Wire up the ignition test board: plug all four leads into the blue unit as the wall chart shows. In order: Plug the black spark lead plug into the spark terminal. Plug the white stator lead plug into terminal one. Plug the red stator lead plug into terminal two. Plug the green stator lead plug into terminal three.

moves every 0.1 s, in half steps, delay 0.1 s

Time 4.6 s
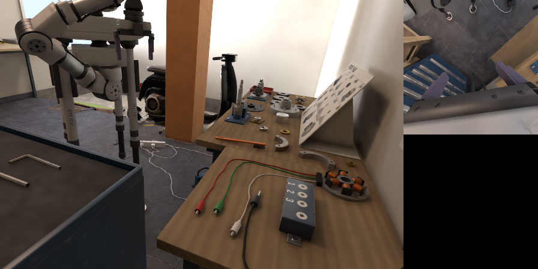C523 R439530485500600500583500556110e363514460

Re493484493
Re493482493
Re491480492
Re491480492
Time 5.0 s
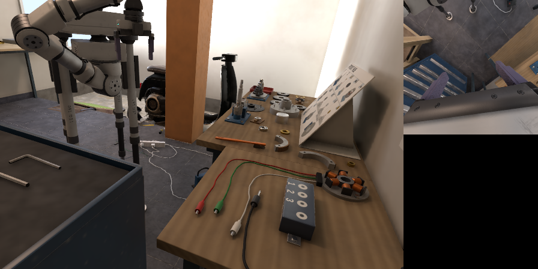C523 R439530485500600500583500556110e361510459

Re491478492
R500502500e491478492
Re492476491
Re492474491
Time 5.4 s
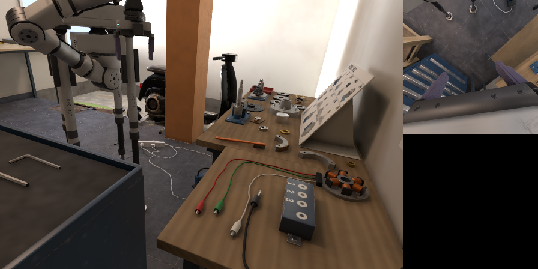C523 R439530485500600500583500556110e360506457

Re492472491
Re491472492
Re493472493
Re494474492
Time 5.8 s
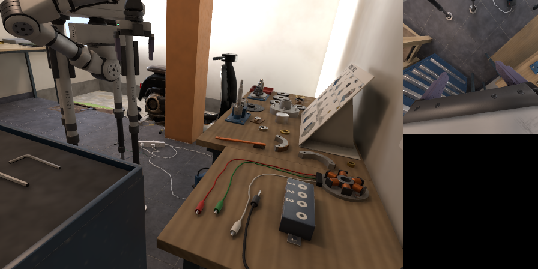C523 R439530485500600500583500556110e358500456

Re494474492
Re494472492
Re494470495
Re495472493
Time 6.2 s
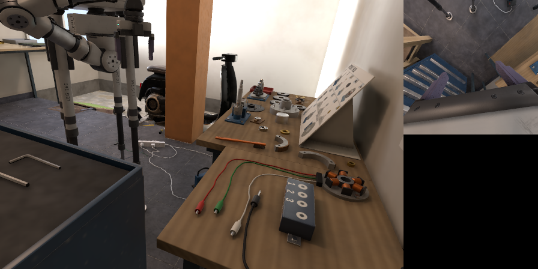C523 R439530485500600500583500556110e357494454

R500498500e495472493
Re497474495
Re496476496
Re497480497
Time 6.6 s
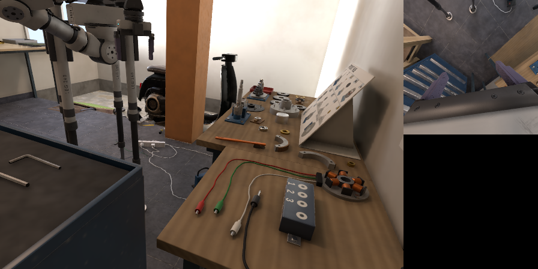C523 R439530485500600500583500556110e356489453

Re498482496
hold
Re500490497
hold
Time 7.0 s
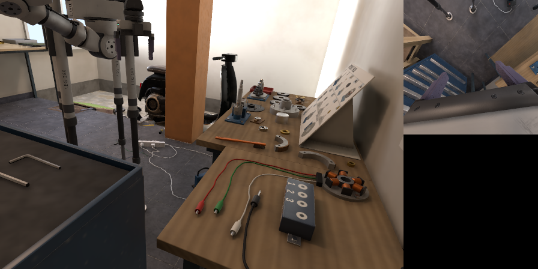C523 R439530485500600500583500556110e356486452

hold
hold
hold
hold
B503501500
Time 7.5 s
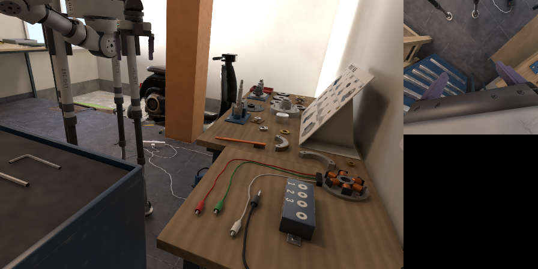C523 R439530485500600500583500556110e356486452

B510503500
B521506500
B533509500
B544512500
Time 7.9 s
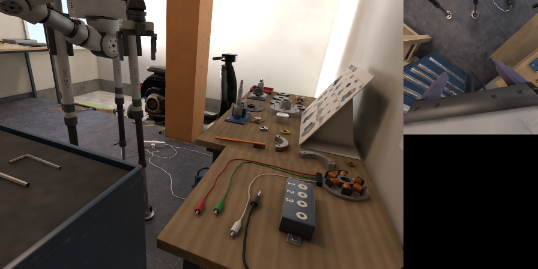C523 R444529480500600500583500556110e361486447

B553514500
B560516501
B565518501
B567519500
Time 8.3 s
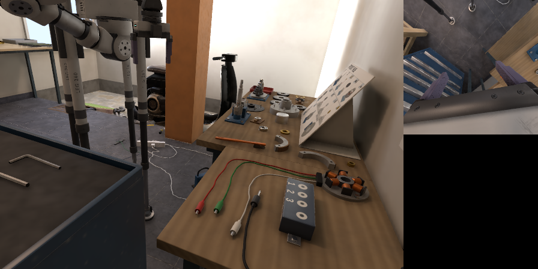C523 R463529464500600500583500556110e380486431

B567519500
B565518500
B561517500
B555515500
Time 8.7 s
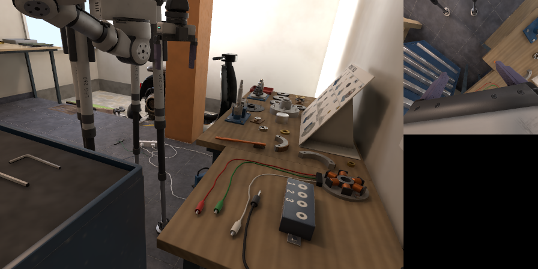C523 R484530446500600500583500556110e401486413

B548513501
R499498501 B538510501
B527507500
B515504500
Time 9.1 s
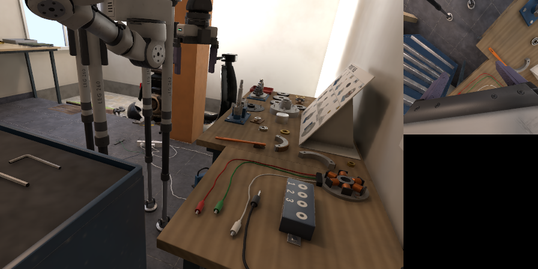C523 R498530435500600500582500557110e414486402

hold
hold
hold
hold
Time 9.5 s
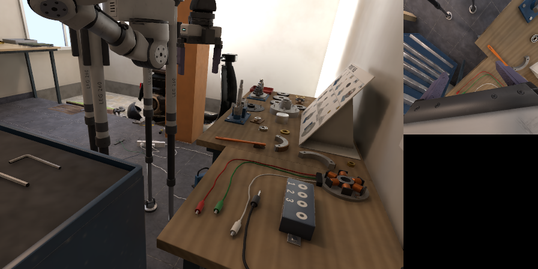C523 R498529434500600500582500557110e415486401

hold
hold
hold
R504500490499508499460
R510500477499520499460
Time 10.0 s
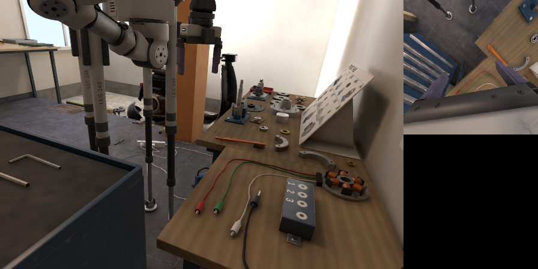C523 R499529433501600499583500555110e415486401

R517500456494540498460
R523500443491558498460e507490501
R526500437489574498460e517494493
R527502439489580498460e525496490
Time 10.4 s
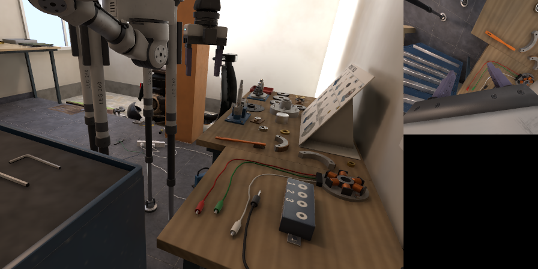C523 R503529423501600494598500520070e417484401

R523502440487582499460e532496488
R522500445487582502460e535486491
R521500449486584504469e542486489
R521500452488584505500e545480494
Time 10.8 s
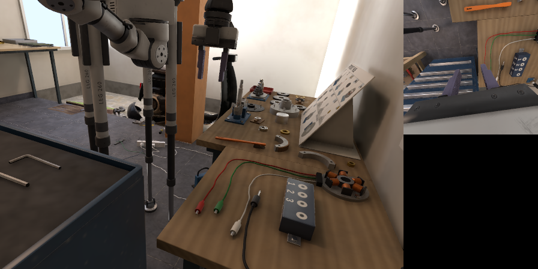C523 R508530412494599487593501463031e424481399

R520502453489584506500e549492487
R518502452491582508500e552490490
R518502455491582510500e551482494
R518502455491584510500e552496490
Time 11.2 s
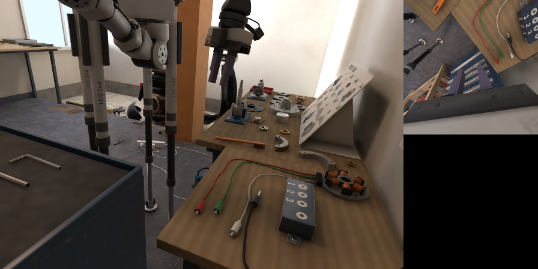C523 R512530402481597488556501417029e434479398

R518502455494584510500e550502488
R517506456495582512500e548498491
R517504456497582513500e547488499
R519504458499582513500
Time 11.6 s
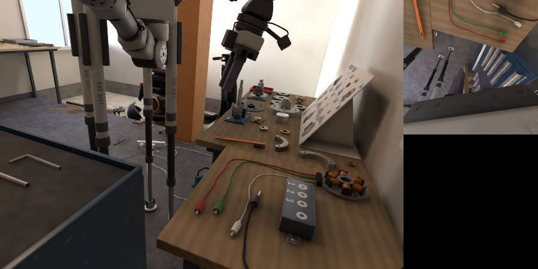C523 R516531393469595500500500400029e444478396

R517506456501582511500
R518508455504582511500
R518510455505584510500
R518510455505584510500
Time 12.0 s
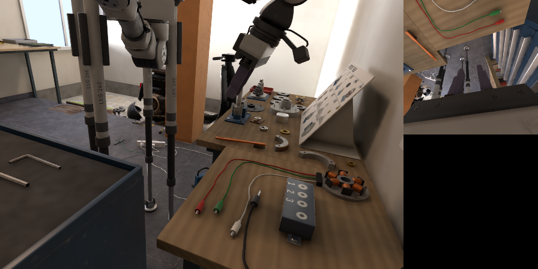C523 R520532384468592523444501417029e452480395

R518512455506582508500
R518514455509582508500
R520520453510582506500
R521524452510582504500
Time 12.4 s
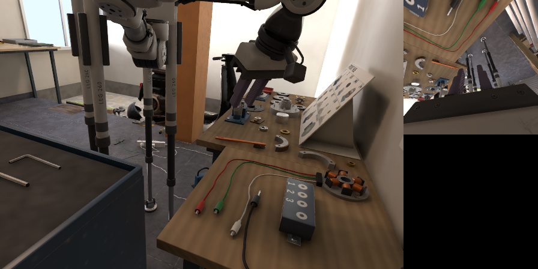C523 R524535375482588544407500462029e455485392

R521532452510582501500
R518538452510582501500
R518548452511580499500
R520556453510574498500
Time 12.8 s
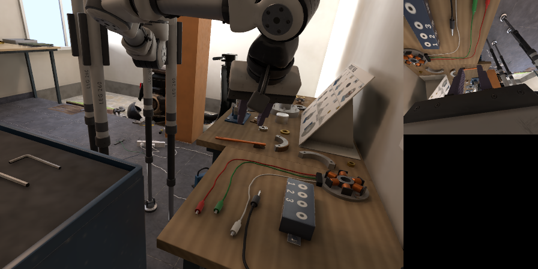C523 R528542365510584553402500519029e451491390

R519566458507552498500
R515568465503528497500
R509562478500512500500e507528493
R504548490e505516497
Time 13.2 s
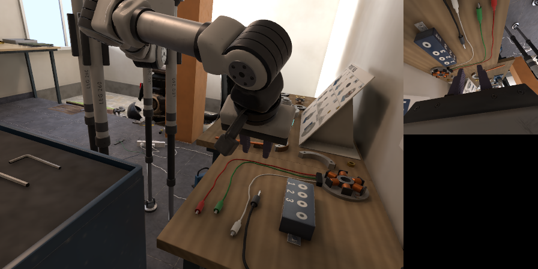C523 R531556358525582552410500544029e450499387

R501530499
R500516500
R500506500
hold
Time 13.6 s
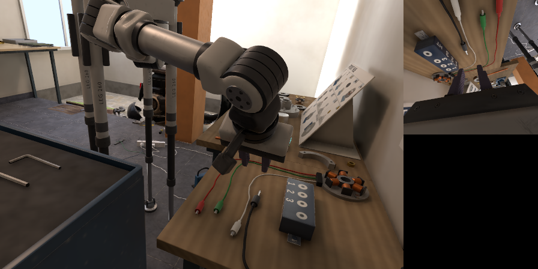C523 R532560357525582552410499544029e450500387

hold
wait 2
R503510503
R506522505
R512540508
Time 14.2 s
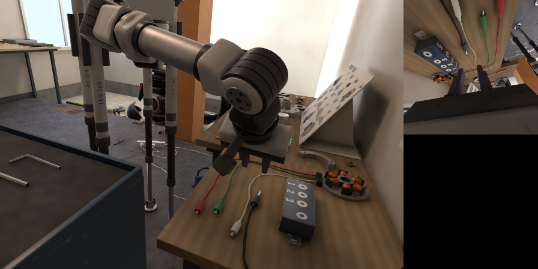C523 R532562358525582551410499544029e450501387

R516550509500500497500
R519560512
R515560510
R513560509
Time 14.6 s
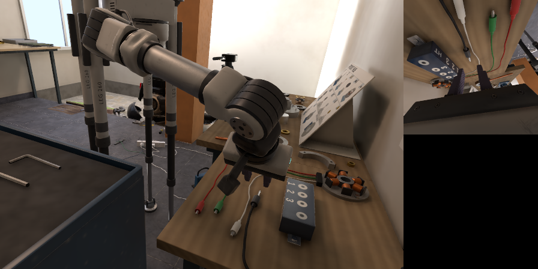C523 R535573360526582552410501544029e452507386

R510558506
R504548504
R501536501
R500522500
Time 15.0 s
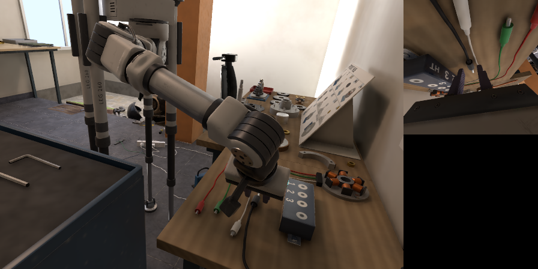C523 R537583361526582551410501544029e453512385

R500512500
hold
R500502500
R500502500500500500471
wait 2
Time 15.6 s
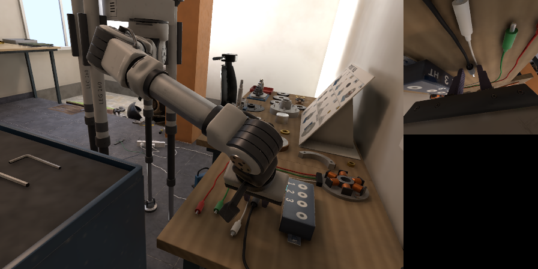C523 R537585361526582551410501544029e453513385

hold
hold
hold
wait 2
R503486497
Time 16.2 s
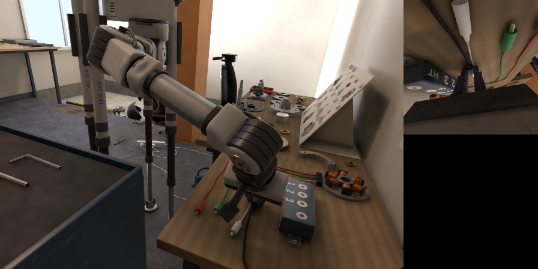C523 R537585361526582552410500544014e453513385

R504470496497496500500
R507458495489476504500
R505454494481456507500
R507454495474442509500
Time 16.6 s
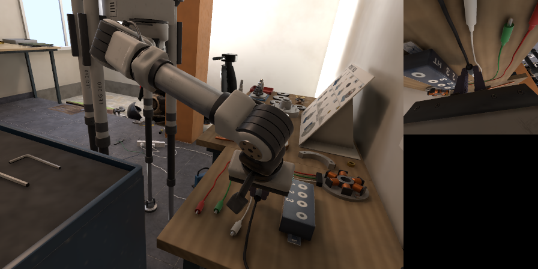C523 R538577360517586549405501530014e458508386

R505456494466436508500
R504462496462434504500
R504464493462434498500
R505466491461436492500
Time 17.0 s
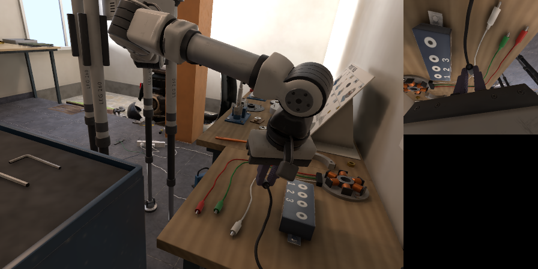C523 R539569359496596528401501484014e464498388

R505468491460438488500
R506470490459440483500e449470506
R509472490460440478500e430500497
R512474487461442471500e420508496
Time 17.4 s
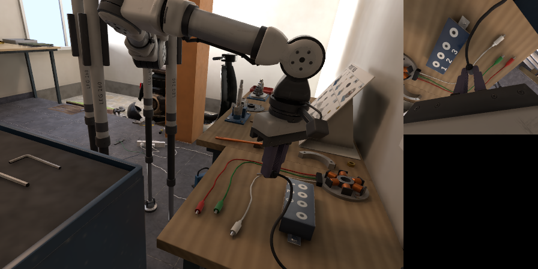C523 R540563357502600498418501443014e455492389

R513474482463444467500
R514478481465446461500
R519482479468448458500
R523488475472450454500
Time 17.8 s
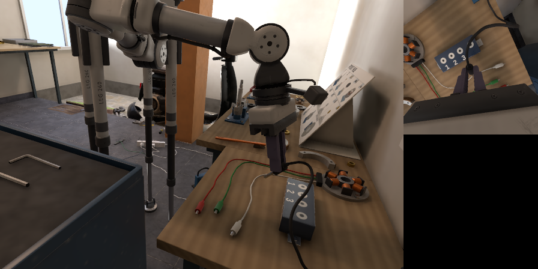C523 R543558353532593480446500416014e438494390

R527492473476450449500
R529500470480452445500
R531506468482456444500
R532512467487466454500
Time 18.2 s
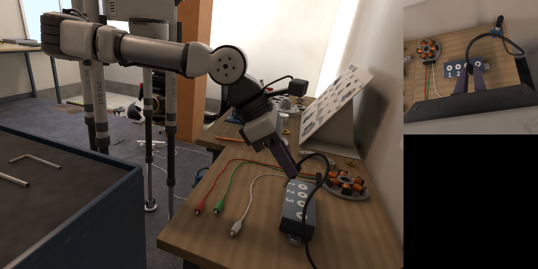C523 R549557347569570484477501403014e424515390

R531520468491476465500
R523530477496488480500
R512536487
R505526497499498499500
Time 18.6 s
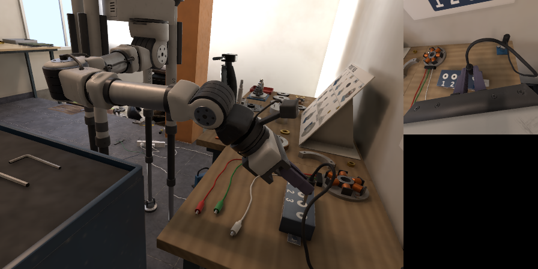C523 R554562342581557490487500401014e425532390

R503516500
R500508500
hold
hold
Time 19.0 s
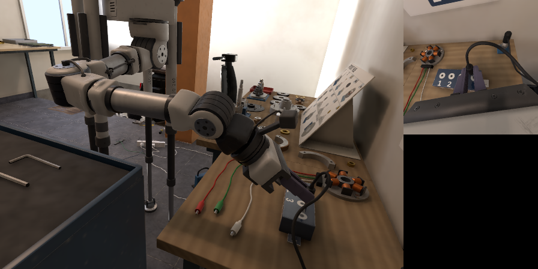C523 R554565342582557490488500401014e426533390

hold
hold
hold
hold
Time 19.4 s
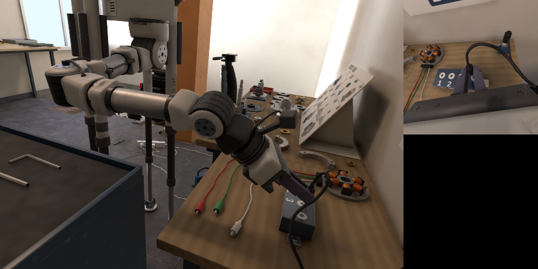C523 R554565342581557490488500401014e426533390

hold
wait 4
R499504499
R497510497
R499512499
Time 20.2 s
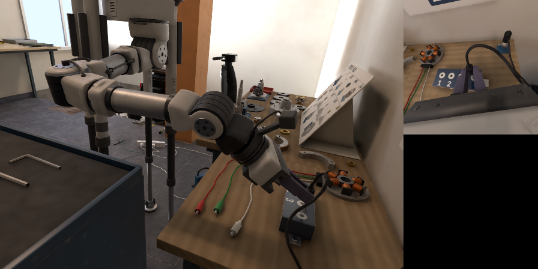C523 R554565342581557490488500401014e426534390

R500510500
R500510500
R500514500
R500518500
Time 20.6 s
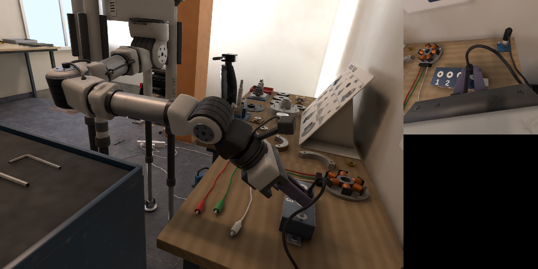C523 R554568342581557490488500401014e426535390

R500522500
R500524500
R500530500
R500532500
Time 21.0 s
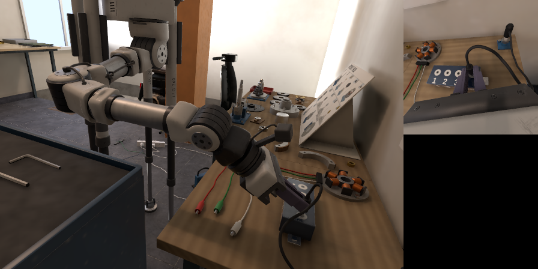C523 R553571342582556490488500401014e425538390

R501534501
R501538501
R501540501
R501530501
